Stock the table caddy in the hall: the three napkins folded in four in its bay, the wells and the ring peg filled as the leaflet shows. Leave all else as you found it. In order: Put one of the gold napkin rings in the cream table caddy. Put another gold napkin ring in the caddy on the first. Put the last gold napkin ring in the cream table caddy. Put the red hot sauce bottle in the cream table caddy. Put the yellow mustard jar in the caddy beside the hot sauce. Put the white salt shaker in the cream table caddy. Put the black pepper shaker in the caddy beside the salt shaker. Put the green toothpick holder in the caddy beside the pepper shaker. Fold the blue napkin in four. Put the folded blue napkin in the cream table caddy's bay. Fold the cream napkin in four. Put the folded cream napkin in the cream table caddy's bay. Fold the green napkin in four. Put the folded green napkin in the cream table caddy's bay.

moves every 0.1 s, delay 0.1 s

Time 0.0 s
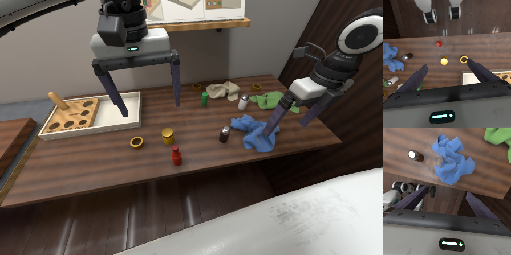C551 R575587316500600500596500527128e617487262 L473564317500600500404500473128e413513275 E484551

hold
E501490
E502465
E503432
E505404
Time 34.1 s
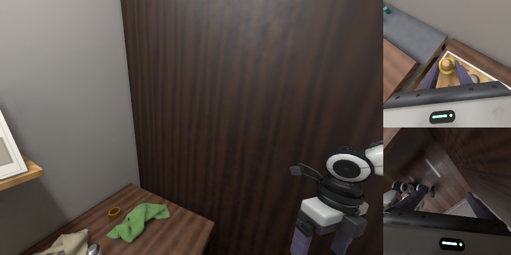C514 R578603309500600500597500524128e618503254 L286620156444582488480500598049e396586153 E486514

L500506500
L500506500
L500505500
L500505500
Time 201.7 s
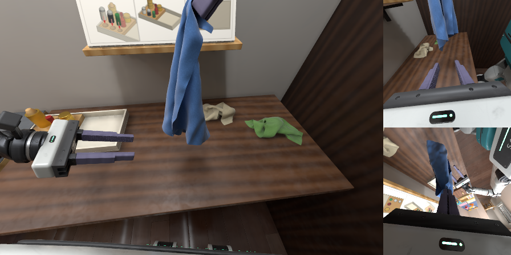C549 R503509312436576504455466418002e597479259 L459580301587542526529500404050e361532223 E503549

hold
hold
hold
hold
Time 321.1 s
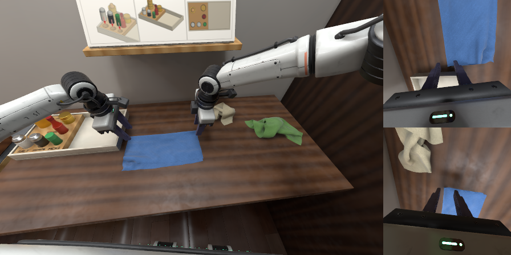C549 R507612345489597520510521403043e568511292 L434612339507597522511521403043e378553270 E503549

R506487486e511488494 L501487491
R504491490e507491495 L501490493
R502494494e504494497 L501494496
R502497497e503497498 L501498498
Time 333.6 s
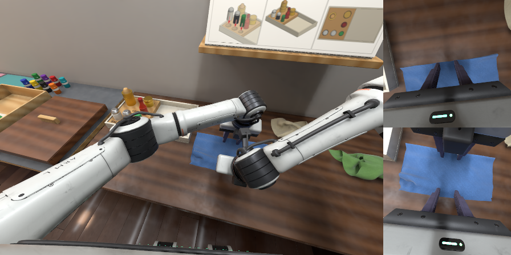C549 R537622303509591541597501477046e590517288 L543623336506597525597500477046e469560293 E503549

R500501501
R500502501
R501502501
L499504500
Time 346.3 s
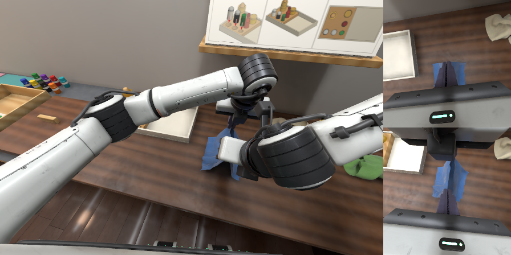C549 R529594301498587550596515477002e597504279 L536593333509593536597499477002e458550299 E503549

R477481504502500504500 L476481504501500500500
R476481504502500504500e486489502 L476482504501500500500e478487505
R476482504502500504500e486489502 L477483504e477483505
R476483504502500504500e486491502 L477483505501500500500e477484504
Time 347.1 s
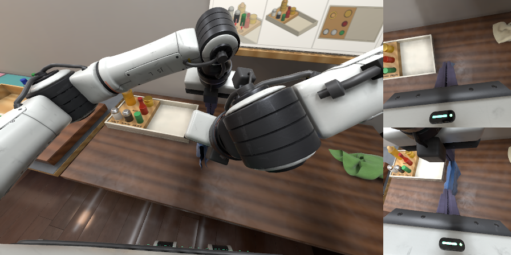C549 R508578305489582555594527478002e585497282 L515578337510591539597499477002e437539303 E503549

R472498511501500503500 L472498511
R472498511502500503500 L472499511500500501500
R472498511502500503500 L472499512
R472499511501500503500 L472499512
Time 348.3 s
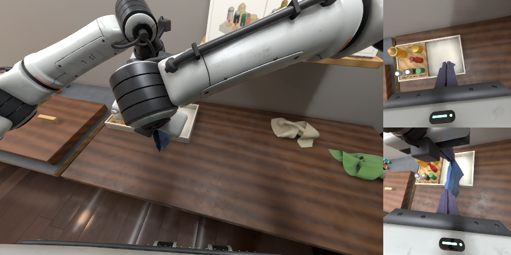C549 R470575322479577560589541479002e556503290 L477575354507591540597503477002e408539297 E503549

R485501525502500502500e490504501 L485501525501500501500
R488501528502501502500e490505501 L488502527501500501500
R488501528502501502500 L488501528502500501500
R488501527502500503500 L488501528502500501500
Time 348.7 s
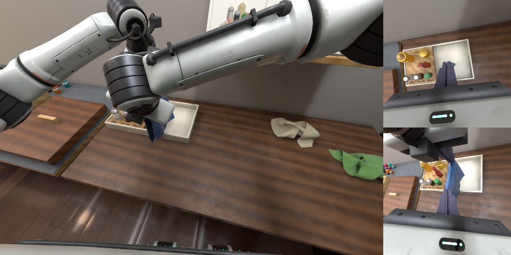C549 R464575331477575562588543479002e552505290 L472576363506591540597504477002e408539297 E503549

R488501528503500503500 L489502528501500501500
R490502528503501502500 L491502528501500501500
R492502528502501502500e491509502 L492503528502500501500
R494503527502500503500e494508502 L494503527503500502500
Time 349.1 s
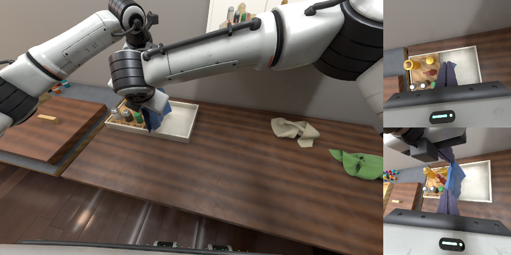C549 R459576344476573564586546480002e548510292 L467577376505591541597506477002e412537299 E503549

R497503525502500503500 L497503525
R499503518502500502500 L500502519
R500501511 L499502512502500500500
R499501505 L499501505
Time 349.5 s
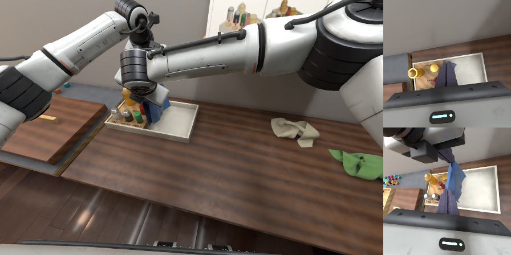C549 R458578355474570566585550481002e546514292 L465578387503590544597508477002e418536300 E503549

hold
R500500500
L500500500
R500499500500501501500
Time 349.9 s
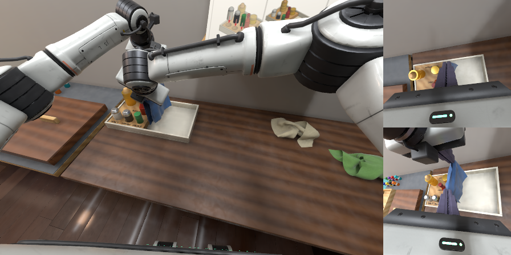C549 R457578356474570566584550481002e546514293 L465578388503589545597508477002e418537301 E503549

hold
R500500500500500500500
hold
hold
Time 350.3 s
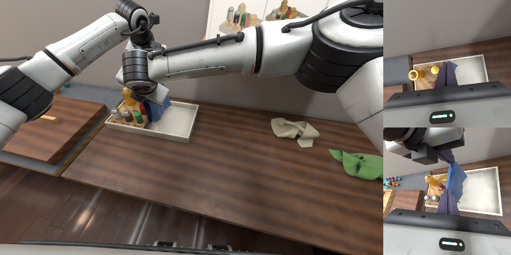C549 R458578356474570566584550480002e546514293 L465578388503589545597508477002e418537301 E503549

hold
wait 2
R498501500 L498500501
R495501501501500501500 L495501502
R490502502502501501500 L490502502
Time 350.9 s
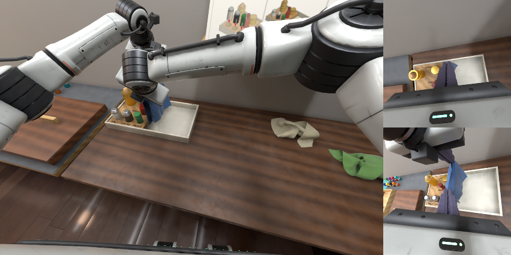C549 R457578356474570566584550480002e546514293 L465578388503589545597508477002e418537301 E503549

R487503503502501502500 L487503502499500500500
R487505504502501502500 L487504503
R490507504502501502500 L489506503
R494510501501501501500 L494509501
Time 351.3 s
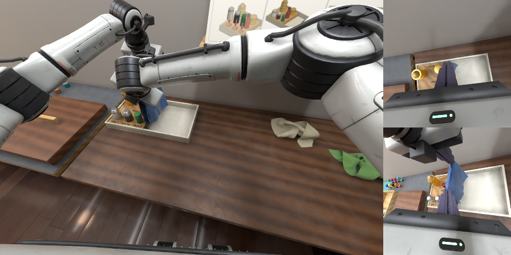C549 R452579357473568569583553481002e541517292 L460580389503590544597508477002e416537300 E503549

R499512500e495504500 L499512499500500499500
R505513499500500498500e500501500 L505513498500500498500
R509512498 L510512498500500498500
R513511497499500498500 L513510497500500498500
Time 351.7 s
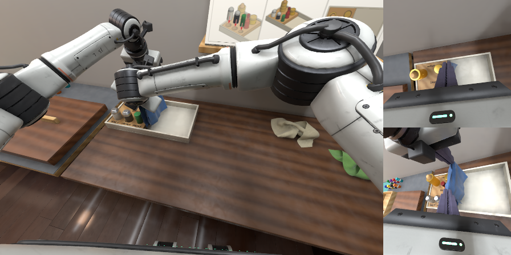C549 R452585357474567570583552481002e540520293 L460585389505590544597506477002e415541299 E503549

R515510496498500497500 L515510497500500497500
R516509496498500497500 L515509497500500497500
R515509497498499497500 L515509496500500497500
R515510498499500497500 L515510496500500497500
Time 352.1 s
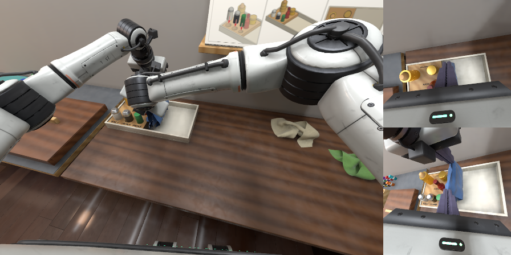C549 R459590356476569568585549480002e545520294 L466589388508590544597502477002e416543299 E503549

R514511497499500497500e506499501 L514511497500500497500
R514511497499500497500e506499501 L513511497
R513511497498500497500e507500501 L513511497500500499500
R513513497498500497500e506501501 L514512497499500499500
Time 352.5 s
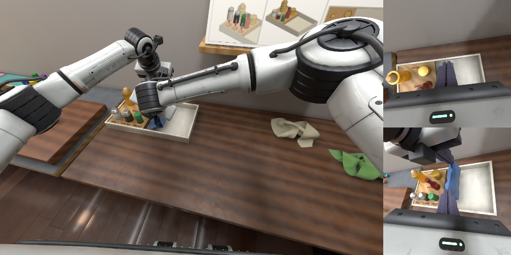C549 R464594355479571567587545480002e547520294 L471594386511589544597499477002e417546299 E503549

R513512497499500497500 L513513497499500498500
R513512497499500498500 L512512497
R512512497499500498500 L512512497500500499500
R512512497499500497500 L513512497500500499500
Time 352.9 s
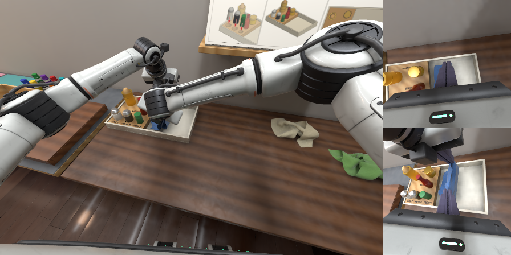C549 R470599353482574565589541479002e550521295 L477599385513589543597497477002e420548300 E503549

R513512497499500497500 L512512497
R512513497499500497500 L512512497
R512513497499500497500 L512513497
R511513498499499498500 L511513497
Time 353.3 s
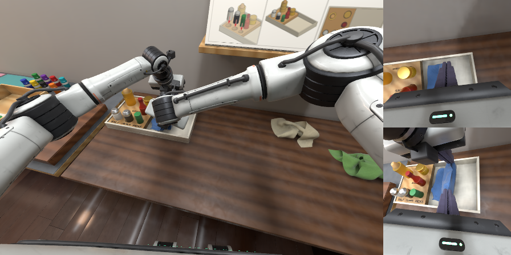C549 R475605352485575564590537478002e553523295 L483605384514589543597496477002e423551300 E503549

R511513498499499498500e505500500 L511513498501500501500
R511513497498500497500 L511513498501500502500
R510512497498500497500 L510513497
R511513498499500497500 L511513497500500501500
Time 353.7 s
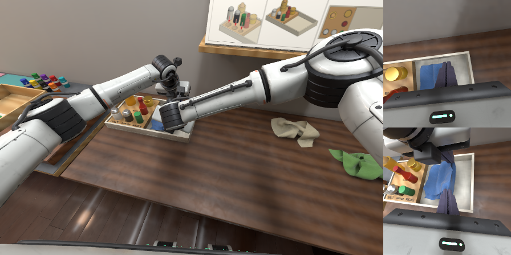C549 R480610351487577563592533479002e554523295 L488610382512589544597498477002e426553300 E503549

R511514498499500497500 L510514498500500502500
R509513498499500497500 L509513498501500502500
R508512498499500497500 L507511498501500502500
R505509498499500497500 L506509498
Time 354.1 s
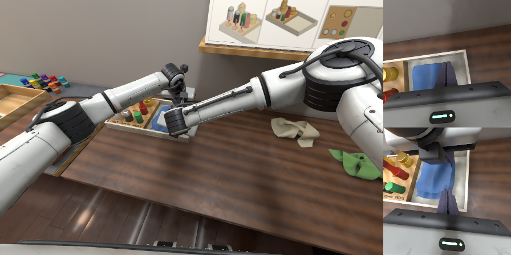C549 R485616350490578561593529478002e555526296 L492616381510589544597500477002e431556300 E503549

R503506499 L504507499
R501503500500500499500
hold
hold
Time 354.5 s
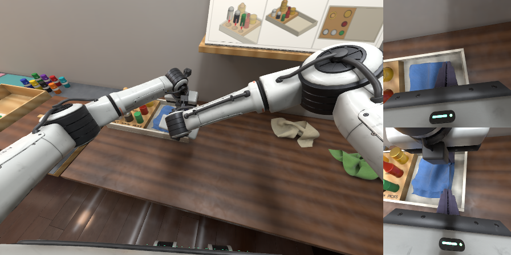C549 R486619349493579561594526478002e555527296 L494619381509589544597501477002e433557300 E503549

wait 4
R501501500 L501502500
R503501500 L502503500
R504502499499500499500 L503503500500500501500
R505502499 L504504499
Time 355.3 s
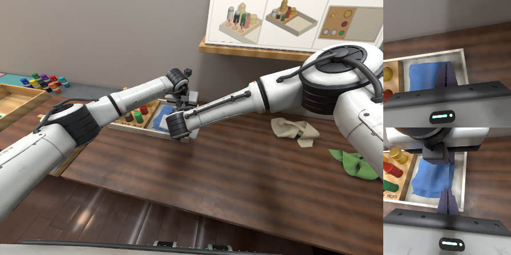C549 R487619349493579561594525478002e555527296 L495619381509589545597502477002e434557300 E503549

R504502499 L504504499
R503502500 L503504499
R502502500499501499500 L502504500
hold
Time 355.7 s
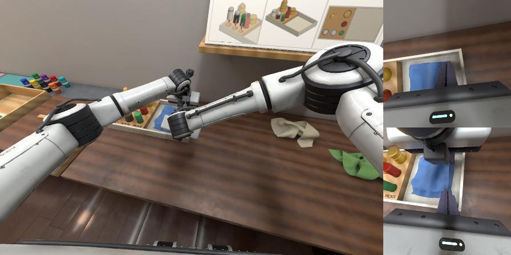C549 R488619349493579561594525478002e556527296 L496619381508589545597503477002e434557300 E503549

L501504500
hold
L500501501500500500500
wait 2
L500501500
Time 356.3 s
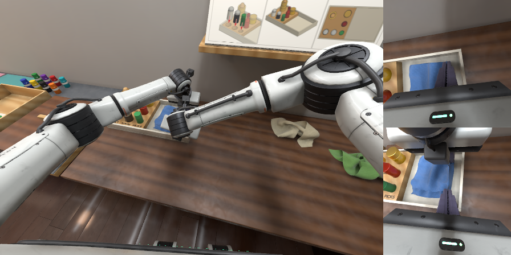C549 R488619349494580560594524477002e556527296 L496619381508589545597503477002e435557300 E503549

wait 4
R501502500500500500516 L500501501500500500516
hold
hold
hold
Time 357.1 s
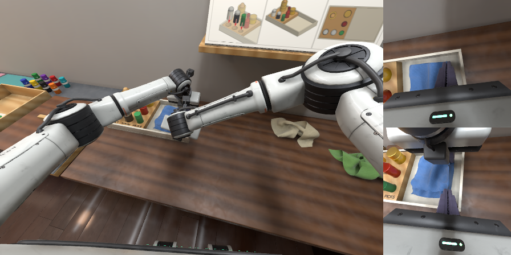C549 R488619349494579561594525477002e556527296 L496619381508589545597503477012e435556300 E503549

hold
L500499500
hold
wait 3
R503499497499500499500 L500499498500500499500
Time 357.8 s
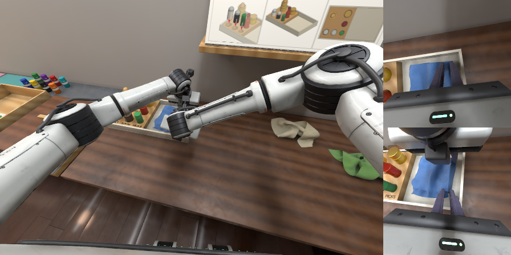C549 R488619349493579561594525478017e556527296 L496619381508589545597503477018e435557300 E503549

R504494493499500499507 L499496495499500498506
R504487488499500499500 L497490492498500498500
R506483482498500499512 L494484491498501498512
R510483478496500499500 L490481490496501497500
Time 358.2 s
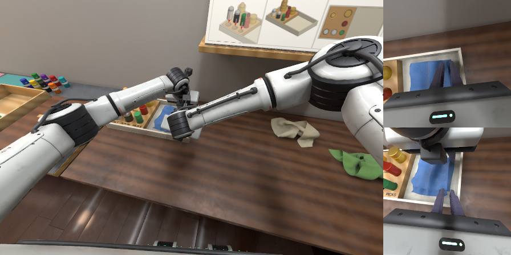C549 R489616346494580560595524478019e558524296 L495617379510589544597500477024e432556300 E503549

R513484475495499499506e515480496 L487481489495500497506
R518485471495499498500 L486481489495500497500
R518484471495500498506 L485481488495501497506
R515485473494500498500 L484481489494501497500
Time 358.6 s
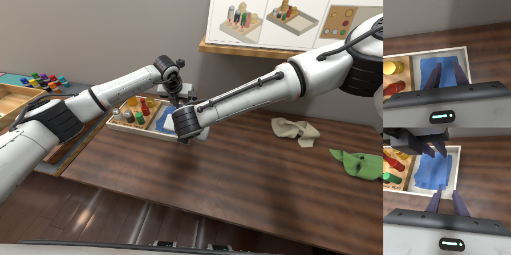C549 R495609335494583555595522478035e565516294 L490608374515591538597494477036e423553299 E503549

R514486474494499498503 L484483490494500498500
R514487475494499499500e515485493 L485483490494500498500
R513488477495499499500 L487484490495500497500
R509491482496499499500 L489488493496500498500
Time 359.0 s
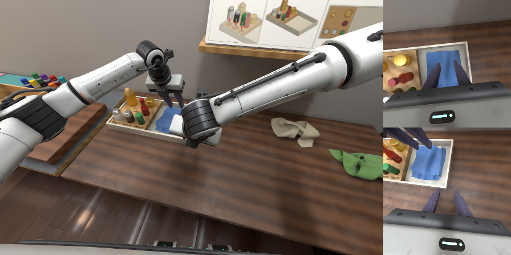C549 R502601322495588547596518477044e574508290 L482599369519594530596488477042e415550298 E503549

R506495489 L493493496498500499503
R503498495 L498497498499500500500
hold
R500500500
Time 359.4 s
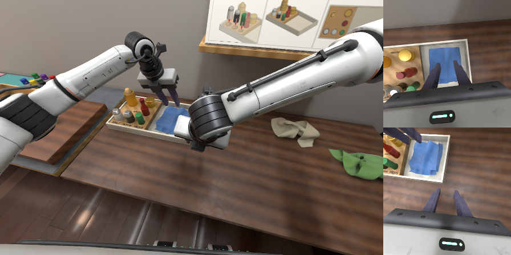C549 R504599318495589545596517477044e575507290 L480596367521594527596486477042e413549298 E503549

hold
hold
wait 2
E491500
E468500
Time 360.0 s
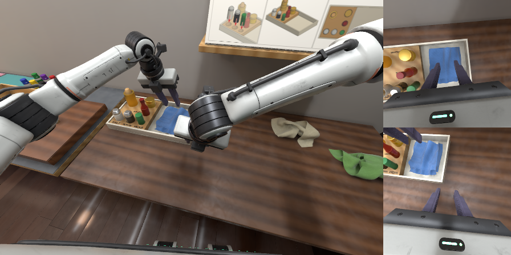C549 R503599318495589545596517478044e575507290 L478596367520594527596486478045e413549297 E503549

E440500
E422500
E425500
E450500
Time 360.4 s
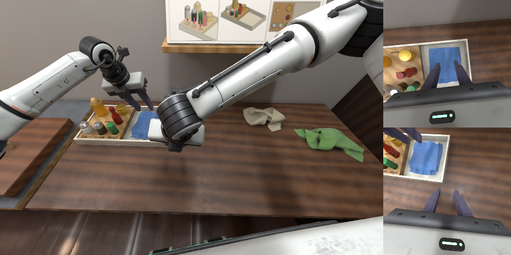C549 R481599316484589542599517502044e557507307 L445596358513594531599486502045e399549274 E489549

hold
hold
hold
hold
